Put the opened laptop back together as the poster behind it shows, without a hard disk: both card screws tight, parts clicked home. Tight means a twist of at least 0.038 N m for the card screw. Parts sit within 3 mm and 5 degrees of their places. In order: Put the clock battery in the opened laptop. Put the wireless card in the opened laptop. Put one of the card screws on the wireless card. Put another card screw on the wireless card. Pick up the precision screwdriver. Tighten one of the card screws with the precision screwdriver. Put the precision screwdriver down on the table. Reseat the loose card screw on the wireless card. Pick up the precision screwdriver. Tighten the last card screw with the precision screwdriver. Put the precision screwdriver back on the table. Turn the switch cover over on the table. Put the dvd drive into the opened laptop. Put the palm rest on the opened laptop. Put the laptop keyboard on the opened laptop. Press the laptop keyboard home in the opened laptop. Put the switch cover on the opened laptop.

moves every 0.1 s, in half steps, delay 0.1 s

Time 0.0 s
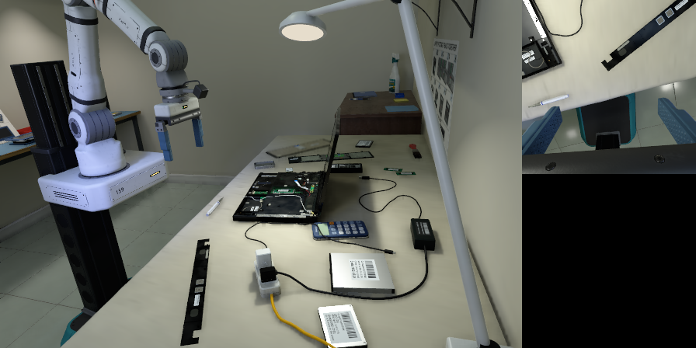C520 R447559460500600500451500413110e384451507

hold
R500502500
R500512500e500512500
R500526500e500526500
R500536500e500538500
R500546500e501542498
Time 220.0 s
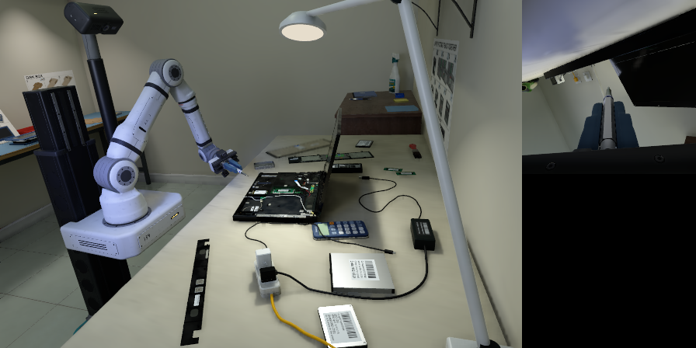C520 R470607555562507422577479560012e414515574

R484550532471468515500
R487546523481478510500
R492540514489488507500
R498530506
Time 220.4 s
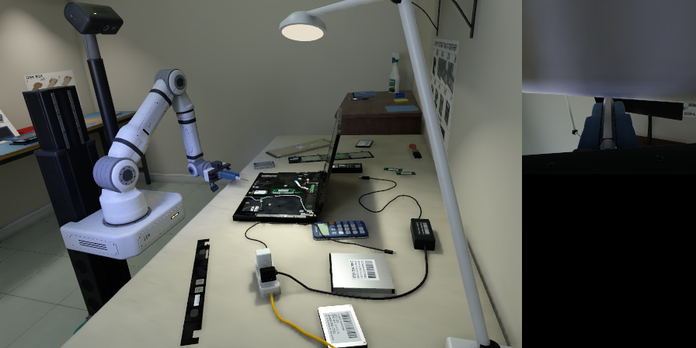C520 R467617561577500436564499577012e414524585

R499522502
R498512499
R498508499
hold
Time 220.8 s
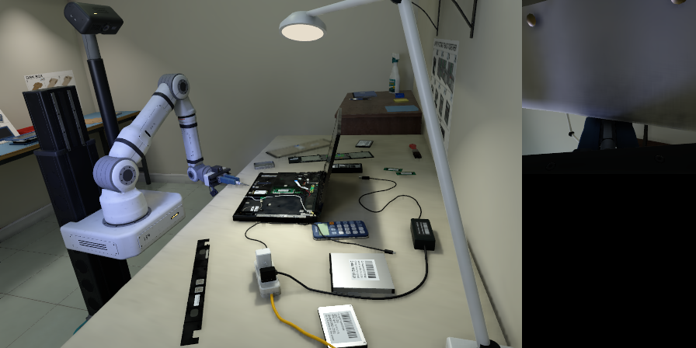C520 R467621562577500437563500577012e415529588

hold
R500500500500500500515
R500500500500500500513
hold
hold
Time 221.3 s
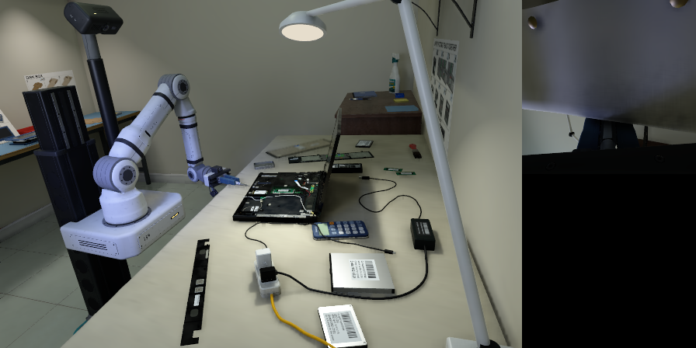C520 R467621562577500437563500577017e415529589

hold
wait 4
R500496500
R501488498
R503474497501502498500
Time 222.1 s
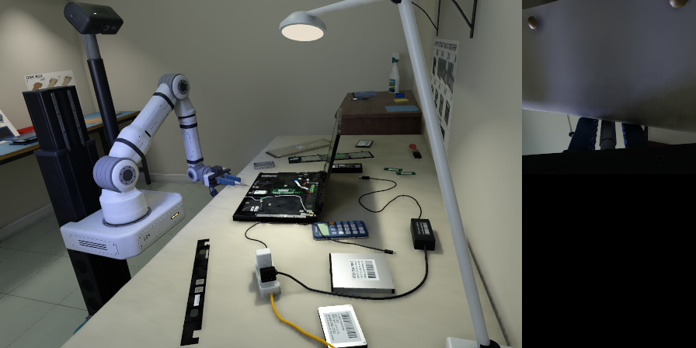C520 R467621562577500437563500577025e415529588

R505460493503506497485
R508448484513516494500
R512442475521528491500
R514446469526540486500
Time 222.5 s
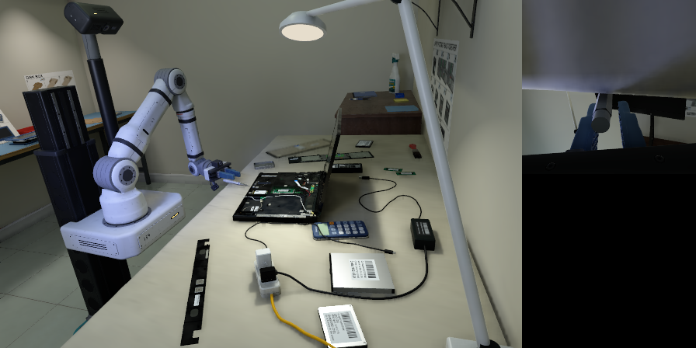C520 R468611559572502430570493572012e414519580

R515454467532548484500
R515464465537552482500
R516472463539552481500
R515480465537554482500
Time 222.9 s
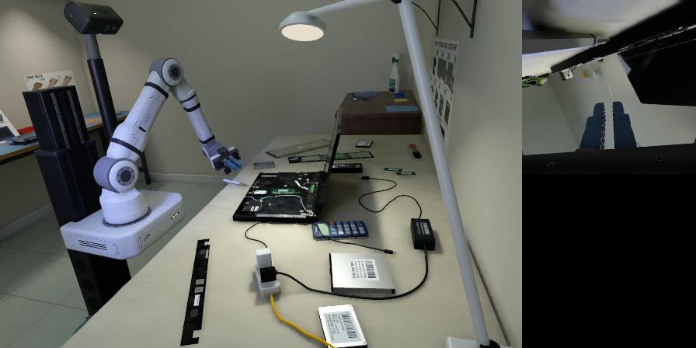C520 R471603553548513413586473544009e415513571

R515486467537554482500
R516492470537554482500
R515496471537552482500
R517500472537552482500
